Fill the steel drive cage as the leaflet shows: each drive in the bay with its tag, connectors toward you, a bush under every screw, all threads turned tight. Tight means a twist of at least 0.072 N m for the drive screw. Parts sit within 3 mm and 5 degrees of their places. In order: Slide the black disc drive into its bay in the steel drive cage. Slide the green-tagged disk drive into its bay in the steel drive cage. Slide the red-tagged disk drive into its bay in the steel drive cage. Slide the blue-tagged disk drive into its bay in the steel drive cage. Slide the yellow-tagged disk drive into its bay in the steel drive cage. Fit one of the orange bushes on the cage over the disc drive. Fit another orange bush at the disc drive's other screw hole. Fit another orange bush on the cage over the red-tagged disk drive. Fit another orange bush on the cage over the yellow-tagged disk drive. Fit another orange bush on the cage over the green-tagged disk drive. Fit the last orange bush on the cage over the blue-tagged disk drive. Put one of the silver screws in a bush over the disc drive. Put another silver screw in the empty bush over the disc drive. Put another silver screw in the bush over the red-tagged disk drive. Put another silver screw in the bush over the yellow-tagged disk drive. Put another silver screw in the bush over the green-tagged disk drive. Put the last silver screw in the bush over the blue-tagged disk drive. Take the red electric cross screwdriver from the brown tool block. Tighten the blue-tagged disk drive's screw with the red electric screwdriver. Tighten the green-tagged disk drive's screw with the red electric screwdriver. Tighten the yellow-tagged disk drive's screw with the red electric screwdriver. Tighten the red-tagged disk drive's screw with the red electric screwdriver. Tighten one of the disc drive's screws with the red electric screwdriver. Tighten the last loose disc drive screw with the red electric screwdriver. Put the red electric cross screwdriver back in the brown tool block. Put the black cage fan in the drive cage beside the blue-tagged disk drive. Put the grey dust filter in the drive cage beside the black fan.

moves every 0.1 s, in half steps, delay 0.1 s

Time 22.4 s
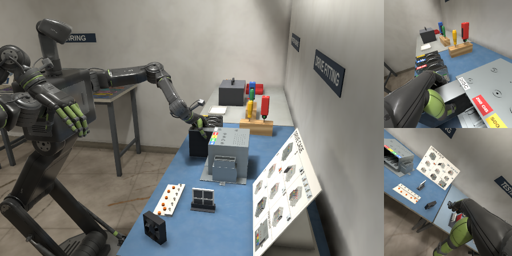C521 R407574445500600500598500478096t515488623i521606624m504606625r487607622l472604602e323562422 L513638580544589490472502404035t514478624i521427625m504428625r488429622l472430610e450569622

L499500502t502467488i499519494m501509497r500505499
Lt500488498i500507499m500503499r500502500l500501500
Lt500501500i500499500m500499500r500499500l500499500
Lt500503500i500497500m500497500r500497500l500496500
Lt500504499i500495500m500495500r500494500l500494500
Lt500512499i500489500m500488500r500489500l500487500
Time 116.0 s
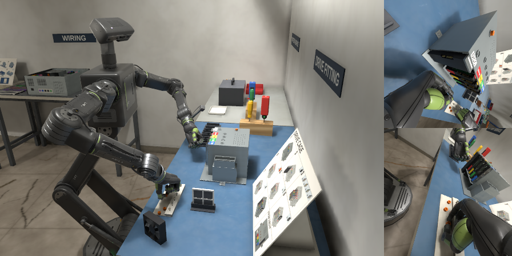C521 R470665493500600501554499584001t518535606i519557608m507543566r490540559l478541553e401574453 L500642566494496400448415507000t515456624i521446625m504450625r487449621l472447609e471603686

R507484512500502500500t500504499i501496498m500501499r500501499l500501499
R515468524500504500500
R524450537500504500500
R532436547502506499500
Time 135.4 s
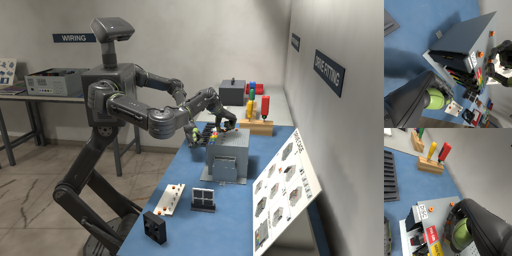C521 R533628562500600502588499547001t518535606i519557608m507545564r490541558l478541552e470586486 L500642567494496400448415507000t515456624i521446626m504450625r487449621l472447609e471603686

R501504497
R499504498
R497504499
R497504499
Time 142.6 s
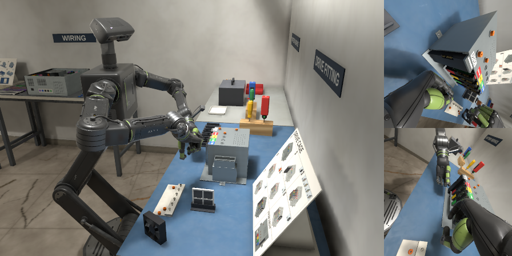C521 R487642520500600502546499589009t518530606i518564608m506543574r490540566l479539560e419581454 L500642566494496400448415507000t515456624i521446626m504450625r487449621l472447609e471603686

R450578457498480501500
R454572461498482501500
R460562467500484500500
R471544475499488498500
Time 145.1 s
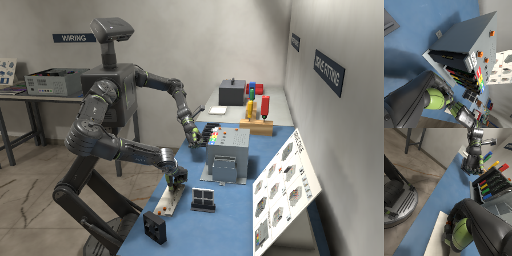C521 R476667511500600501531499595001t517534607i518558608m506543574r490540566l479539560e415584453 L500642567494496400448415507000t515456624i521446626m504450625r487449621l472447609e471603686

R498494501t501504498i501496499m500500497l501500497
R498486501t500502500i500497500m500500497r500500497
R499482503t500501500i500498500m500500497r500500497l501500498
R499484503m500500497l500501498
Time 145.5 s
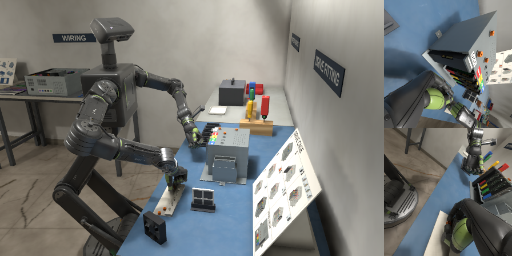C521 R476667510500600501531499595001t518535606i519558608m506543571r490540563l479539557e415584453 L500642566494496400448415507000t515456624i521446625m504449625r487449621l472447609e471603686

Rt500502499i500498499m500501498r500501498
Li500503499
hold
hold
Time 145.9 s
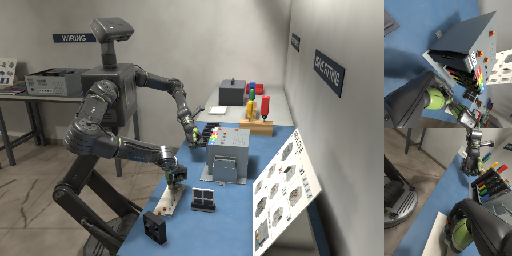C521 R476665511500600501531499595001t518535606i518557608m506544568r490541560l479540555e414583453 L500642566494496400448415507000t515456624i522446625m504449625r487449621l472447609e471603686

hold
hold
R499496503
hold
R499498503
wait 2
R505482509500504500500
R515466515500508500500 Li499503499
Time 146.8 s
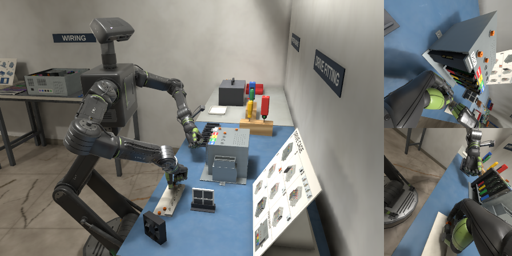C521 R476664511500600501532499595001t518535606i518557608m506544568r490541560l479540555e414583453 L500642566494496400448415507000t515456624i522446625m504449625r487449621l472447609e471603686

R525448521500512500500
R532432526500514500500e513486500
R537420530500516500500
R543410534502518499500
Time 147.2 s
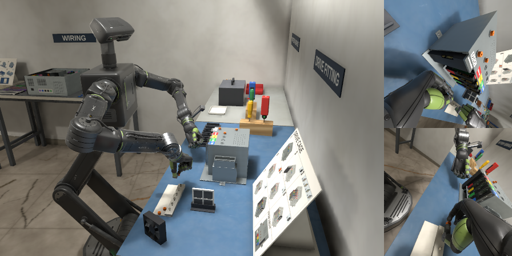C521 R482652515500600501540499592001t518535606i518557608m506544568r490541560l479540555e416581453 L500641566494496400448415507000t515456624i521446625m504449625r487449621l472447609e471603686

R542410537500520500500
R545414537500522500500
R550422543500524500500
R560432549500528500500
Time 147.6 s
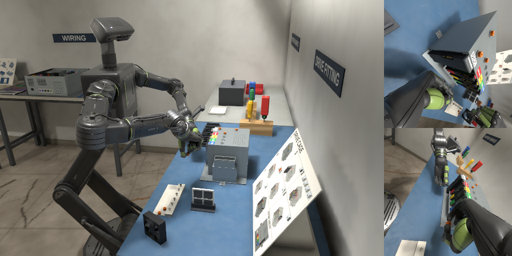C521 R492634523500600501554499584001t518535606i518557608m506544568r490541560l479540555e422580454 L500642566494496400448415507000t515456624i521446625m504449625r487449621l472447609e471603686

R569452556500532500500
R573470561501534502500
R575484564500534500500
R575494564500536500500
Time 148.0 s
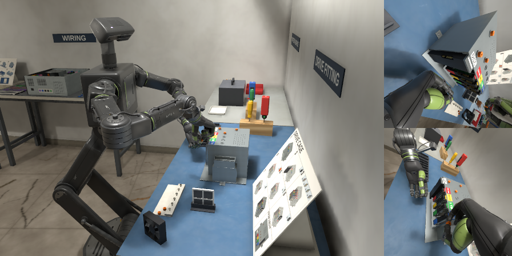C521 R508625535499600501572500569001t518535606i518557608m506544568r490541560l479540555e439582460 L500642566494496400448415507000t515456624i521446625m504449625r487449621l472447609e471603686

R574498563500536500500
R573498561501536497500t500502500i500497498e581504563
R563500555501532497500t500503500
R552504547499526498500i501496498m500500499r500501499l500501499
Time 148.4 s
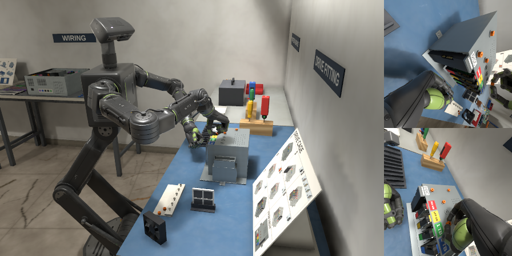C521 R525624548500600502588499548001t517534606i518557608m506544568r490541560l479540555e458584472 L500642567494496400448415507000t515456624i521446625m504449625r487449621l472447609e471603686

R534512530499516498500m500500498
R517518516500508500500r500501498l500501498
R505514504500504500500l500500499
Rt500502499i500498499m500500501r499500500l500499500
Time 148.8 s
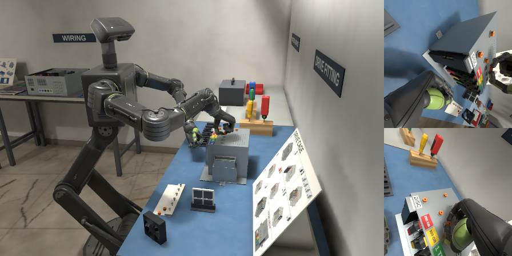C521 R532627554500600501593500538001t517535607i519557608m506544566r490542559l478541553e466586480 L500642567494496400448415507000t515456624i521446625m504449625r487449621l472447609e471603686

R496500500
Rm500500502r500500502l501499501
Rt501502499
hold
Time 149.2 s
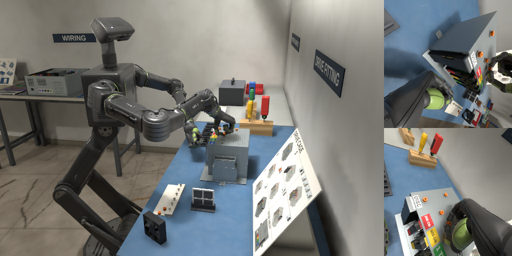C521 R531628553500600501593499537001t517535607i518557608m506544567r490542560l479540554e466586481 L500642567494496400448415507000t515456624i521446625m504449625r487449621l472447609e471603686

hold
R499498498
hold
hold
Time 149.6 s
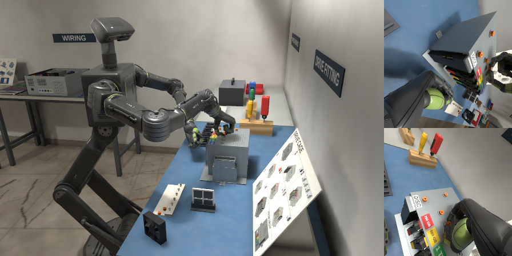C521 R532628553500600501593499538001t518535606i518557608m506544568r490542560l479540554e466586480 L500642567494496400448415507000t515456624i521446625m504449625r487449621l472447609e471603686

hold
R497500499
R497502499
R498504501
R498504501
hold
